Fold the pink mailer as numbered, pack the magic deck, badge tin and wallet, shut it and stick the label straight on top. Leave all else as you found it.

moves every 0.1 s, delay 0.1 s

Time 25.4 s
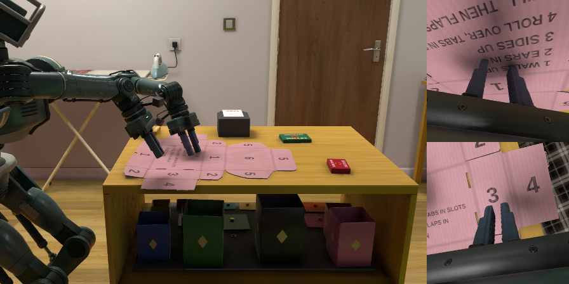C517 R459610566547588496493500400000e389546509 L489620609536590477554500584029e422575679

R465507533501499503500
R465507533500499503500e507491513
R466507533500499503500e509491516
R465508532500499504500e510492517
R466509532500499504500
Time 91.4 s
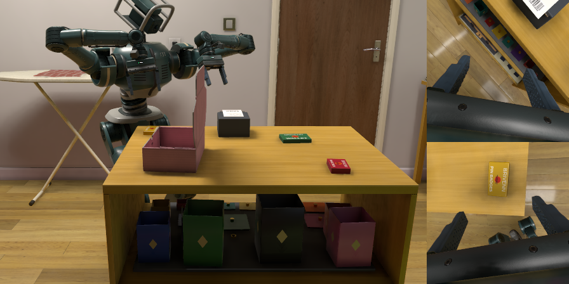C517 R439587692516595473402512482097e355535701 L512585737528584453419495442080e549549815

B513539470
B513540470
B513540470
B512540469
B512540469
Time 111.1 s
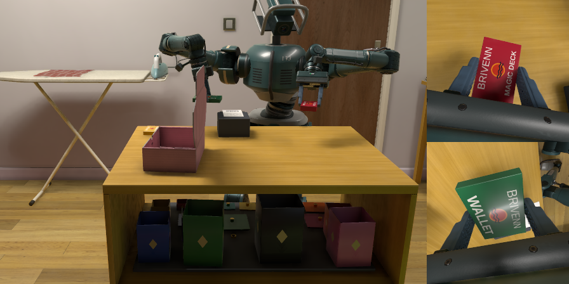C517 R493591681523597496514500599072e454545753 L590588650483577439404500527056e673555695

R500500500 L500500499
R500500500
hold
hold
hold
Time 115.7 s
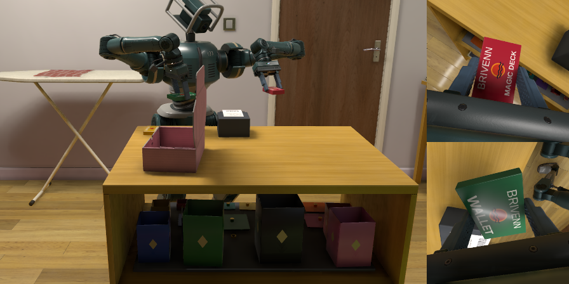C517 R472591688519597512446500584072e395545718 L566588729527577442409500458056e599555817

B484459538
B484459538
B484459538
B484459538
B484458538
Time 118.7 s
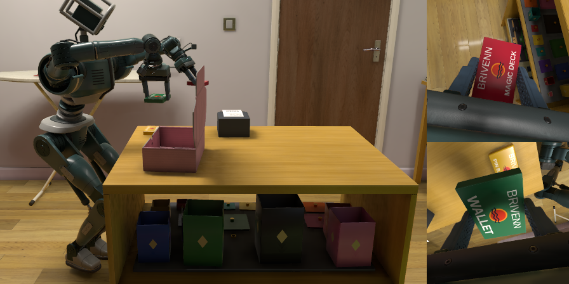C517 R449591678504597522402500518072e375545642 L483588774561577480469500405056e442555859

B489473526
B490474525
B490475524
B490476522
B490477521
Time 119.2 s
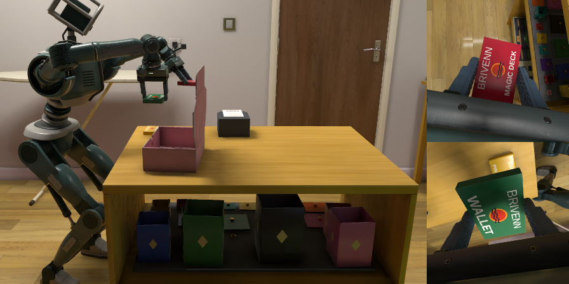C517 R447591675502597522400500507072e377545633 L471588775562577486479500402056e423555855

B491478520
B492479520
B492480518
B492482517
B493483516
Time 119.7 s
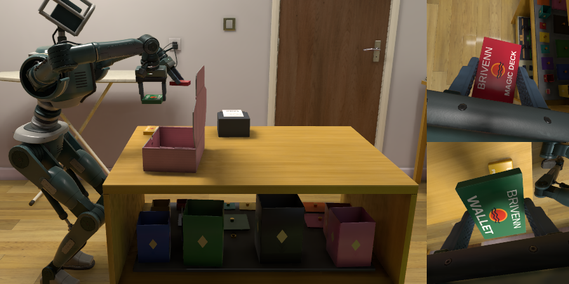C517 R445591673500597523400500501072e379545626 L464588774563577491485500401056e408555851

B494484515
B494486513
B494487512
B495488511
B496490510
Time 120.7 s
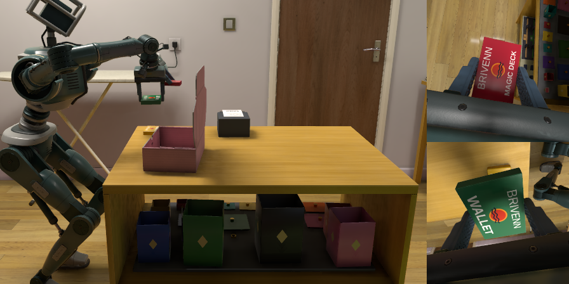C517 R444591672499597523400500493072e382545619 L455588773564577495493500400056e394555845

B499498502
hold
B500499500
B501496500
B501493500
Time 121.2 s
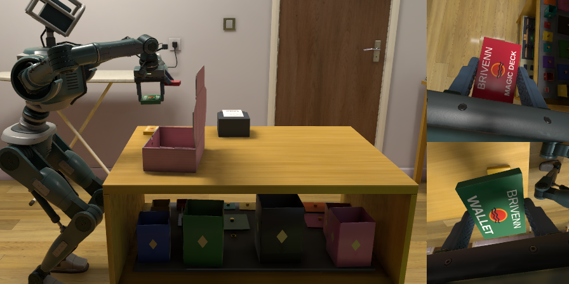C517 R444591671499597523400500493072e382545618 L454588773564577496493500400056e393555844

B500491500
B500488501
B501486501
B502483500
B502481500
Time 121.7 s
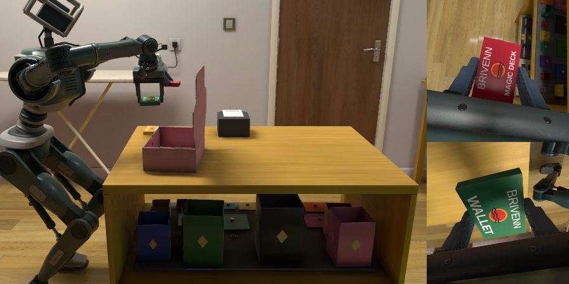C517 R444591663499597523400500493072e382545611 L454588765564577496493500400056e393555837

B502478500
B502476500
B502474500
B502472500
B502470500
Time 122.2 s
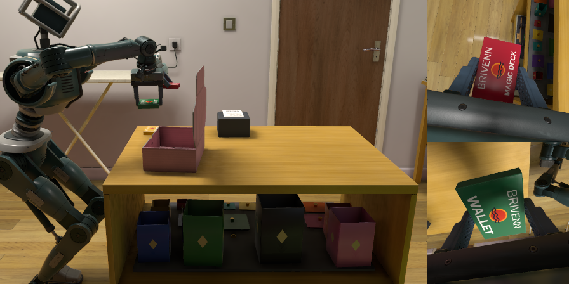C517 R445591649499597523400500493072e382545597 L454588750564577496493500400056e393555824

B502469500
B503467501
B503466501
B503464500
B503463500
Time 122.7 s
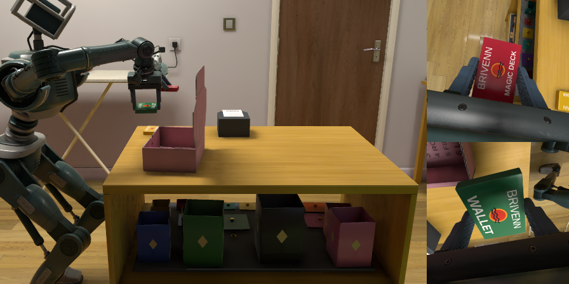C517 R445591632499597523400500493072e383545579 L455588734564577496493500400056e393555805

B503462500
B503462500
B503462500
B503461501
B503460501
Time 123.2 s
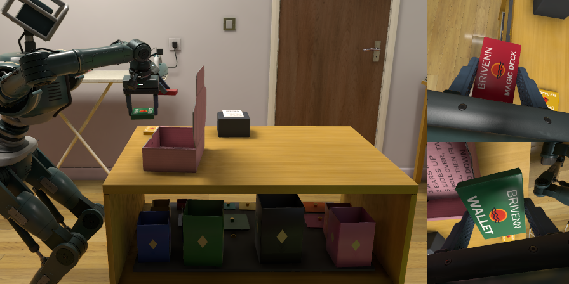C517 R445591611499597523400500492072e383545558 L455588712564577496494500400056e393555784

B503461500
B503461500
B503462500
B503462501
B503463501
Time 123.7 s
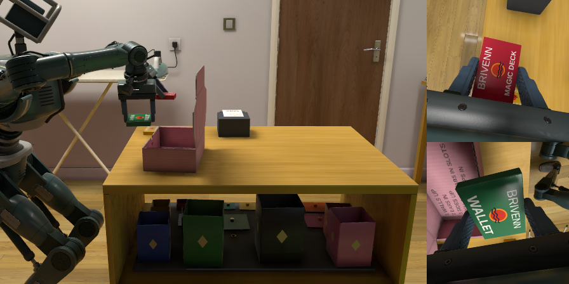C517 R446591589499597523400500492072e383545536 L455588691564577496494500400056e393555763

B503464500
B503465500
B503466500
B503468500
B502470500
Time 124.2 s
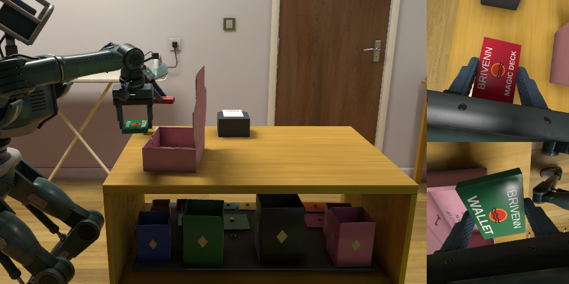C517 R446591568499597523400500492072e384545517 L456588670564577496494500400056e394555743

B502472500
B502473500
B502475501
B502478501
B502480500
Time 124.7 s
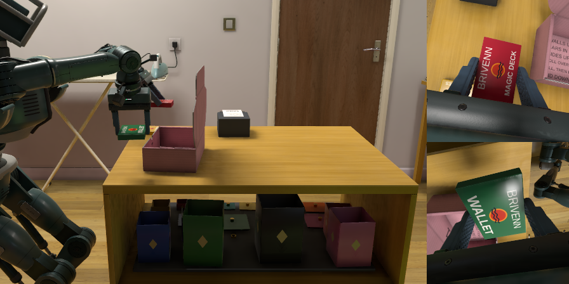C517 R446591556498597523400500492072e384545503 L456588658564577496494500400056e394555729

B501482500
B501485500
B501488500
B501490500
B501493500
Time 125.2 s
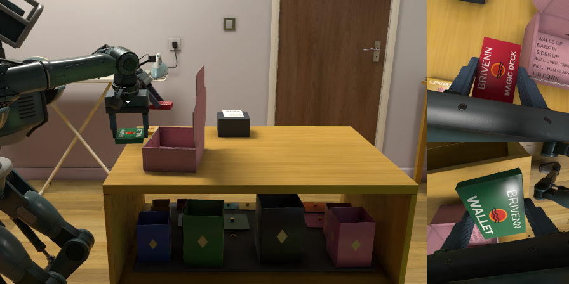C517 R447591548498597523400500492072e385545495 L456588650564577496494500400056e394555721

B500495500
hold
hold
hold
hold
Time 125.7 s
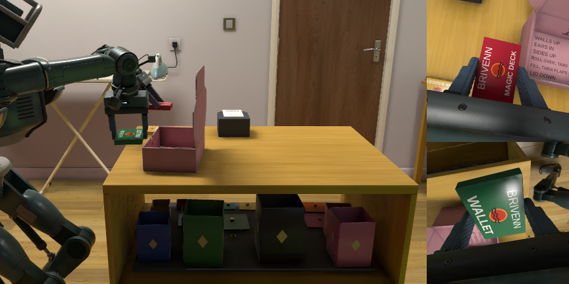C517 R446591547498597523400500492072e384545494 L456588649564577496494500400056e394555720

hold
L508503480
L516507461
L519510452500501499500
L519509453
L519508453
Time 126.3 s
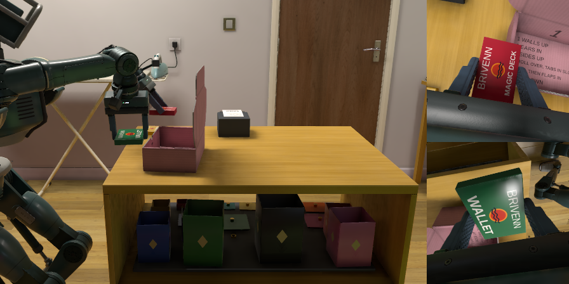C517 R447591547498597523400500492072e384545494 L462591632564577496493500400056e407554704

L519509452
L520509452500501500500
L519510454
L516519460500501499500
L512528469
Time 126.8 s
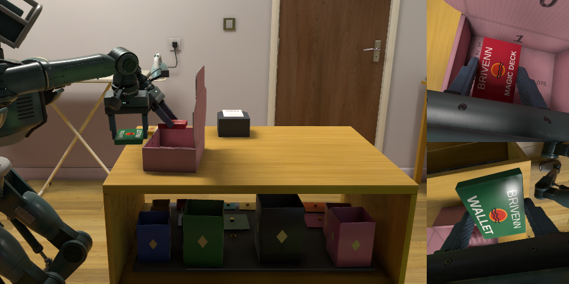C517 R446591547499597523400500492072e384545494 L473597607564577495493500400056e418557679

L507538483
L502542495
L500537501
L499526501
L499513500
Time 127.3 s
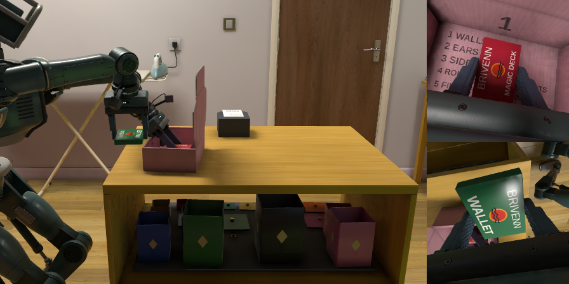C517 R446591547498597523400500492072e384545494 L476617600564576495492500400056e420566674

R502500503 L500504500500500500512
R510504519500502500500
R520508536500503500500 L500496501
R524510545500504501500 L500478501
R523509548500504500500 L500459502500500501500
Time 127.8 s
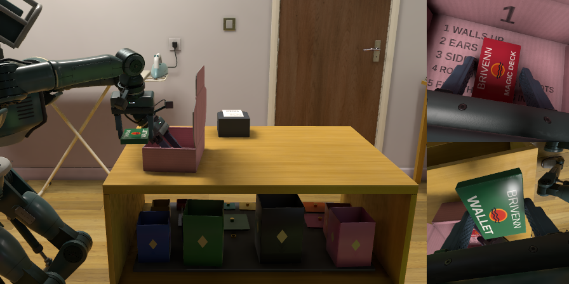C517 R452593557499597522400500495072e394545503 L476617600564577495492500400068e420565675

R522508548500504499500 L496454510500500502500
R522509548500504499500e524500542 L491462522500500504500
R523509548500504500500e522502545 L485478535500500506500
R523509548500505500500e520506547 L480492544501499508500
R522511548501505500500e517509548 L478499548501499509500
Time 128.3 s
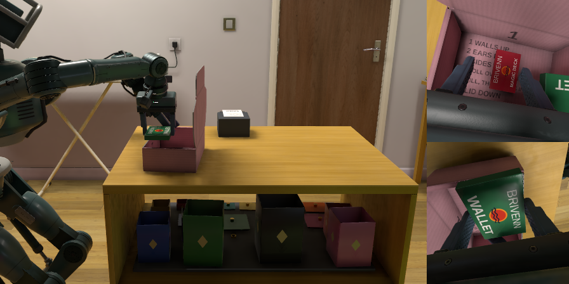C517 R465598584500598522400499503072e407546528 L470598612559581495492500400068e415556688

R520516543501504499500 L477501548501500509533
R514529528 L477501548501500509500
R507540512 L478501548501499509500
R502537502500501500500 L478501548501499509500
R500527499 L478502548501499509500
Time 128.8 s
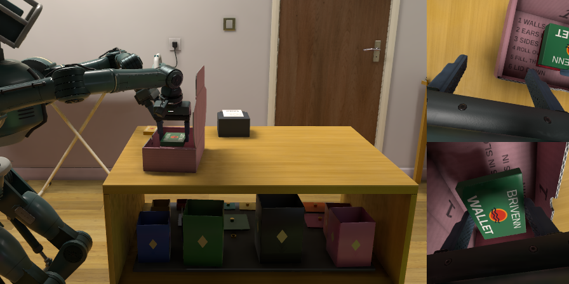C517 R472613599502597523400500508072e412555541 L458598638545589496493500400096e403557711

R500514499500500500500 L477504549501499509500
R500504499500499500512 L478505548501500509500
L478508548501500509500e467505528
R500497500 L478511547501499509500
R500480500 L478511547501499509500
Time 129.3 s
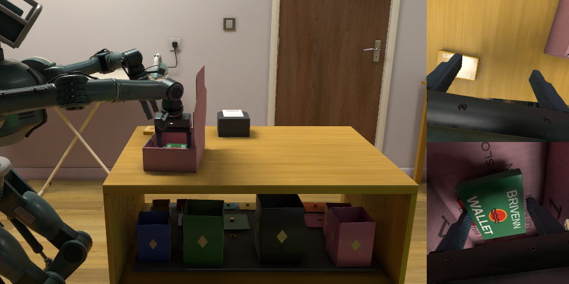C517 R472618599502597522400500508084e412557541 L444602667529596498494499400101e385561728

R500462499500501500500 L479511544501500509500
R498458491503503499500 L487507526
R497465481506504498500 L496502508
R497476469509507497500
R496484462512509497500e483494447
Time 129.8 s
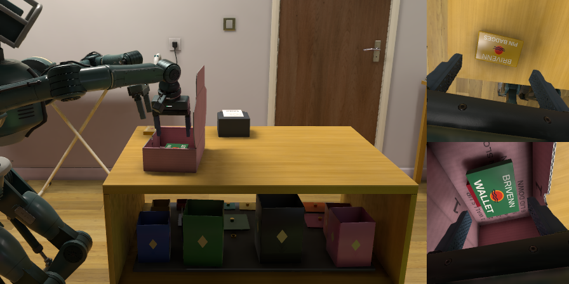C517 R471600591506595530401502515084e408549529 L438605679521598498493500400101e376564733

R496487459513510497500 L500500500
R496488458513510497496
R496488458513510496500
R496489458512510496496
R496489458512510496496
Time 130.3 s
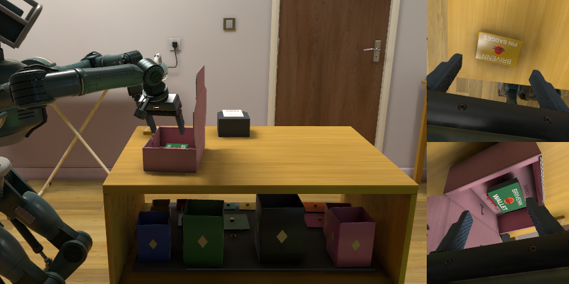C517 R469594571519586548405503532080e394551501 L438605679521598498493500400101e376564733

R496488457513510496500
R496488457513509497496
R496489460512509497500e470509474
R498493476507506498496
R499497492
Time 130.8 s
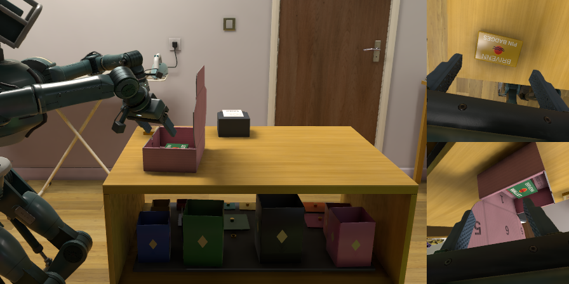C517 R467587548535571561413500549069e379556485 L438605679521598498494500400101e376564733

R501500500500500500496
hold
R500501500500500500496
hold
R500500500500500500496
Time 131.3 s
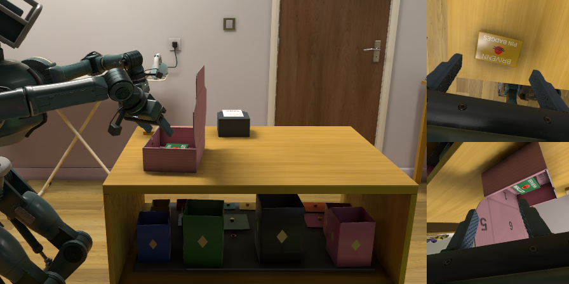C517 R467587548535571562413500550060e379557485 L438605679521598498494500400101e376564733

hold
R500500500500500500496 L500501500
L506514500500499500500
R500500500500500500496 L514532500500499500497
L512537500500499500500
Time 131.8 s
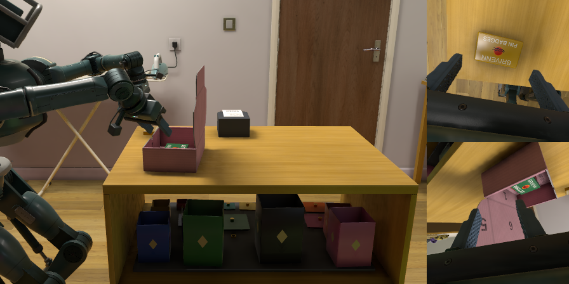C517 R467587548535570562413500550048e379557485 L441612679521598499494500400100e377566733

R500500500500500500496 L505531500500499500497
L501518500500500500497
R500500500500500500496 L500507500500500500497
L500501500500500500497
L499500500500500500497
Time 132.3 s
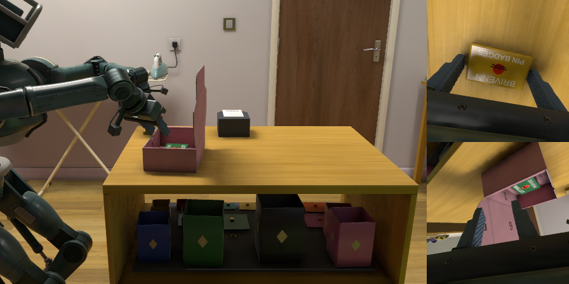C517 R467587548535570562413500550040e379557485 L443621679520598499495500400092e378568732

L500499500500500500497
L500499500500500500497
L500500500500500500497
L500500500500500500497
L500500500500500500497
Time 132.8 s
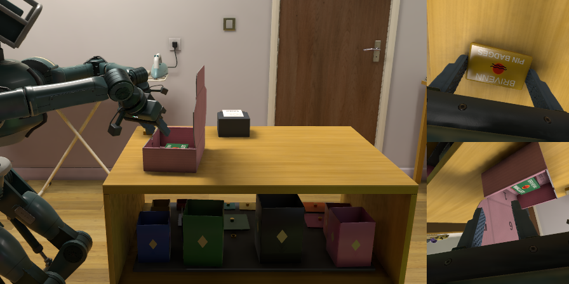C517 R467587548535570562413500550040e379557485 L443621679520598499495500400085e378568732

hold
L500500500500500500497
hold
L500500500500500500497
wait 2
L503480493
L507462484e515485491
L512459473e525482484
R500500500 L515467464e532483477
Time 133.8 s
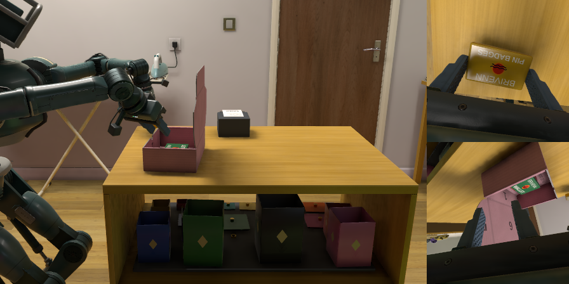C517 R467587548535570562413500550040e379556485 L445608673521598499495500400085e384563729

L517471460e534483472
L517472459500501499500
L518479456500501499500
L519489453
L520496452
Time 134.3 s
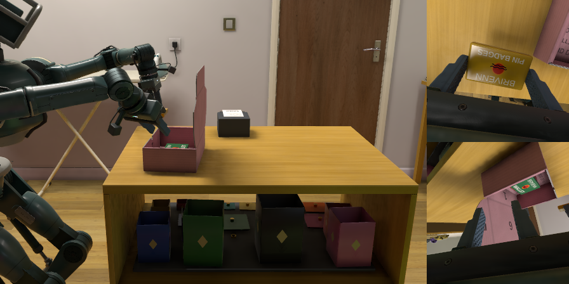C517 R467587548535571562413500550040e379557485 L455596649520598499494500400085e403555710

L520499451
L519500451500501499500
L519501451
L520502451e517496452
L520504452e514497450
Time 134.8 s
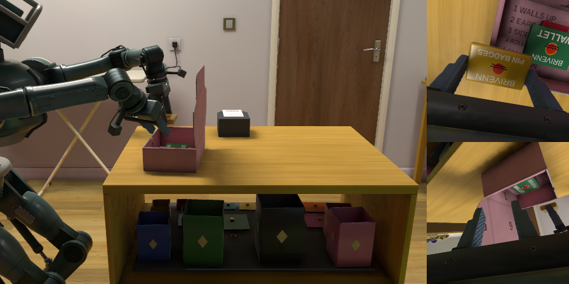C517 R467587548535571562413500550040e379557485 L466596622520598499493500400085e416553685

L520505452500501499500
L519508453
L515520464
L509532478
L505532491
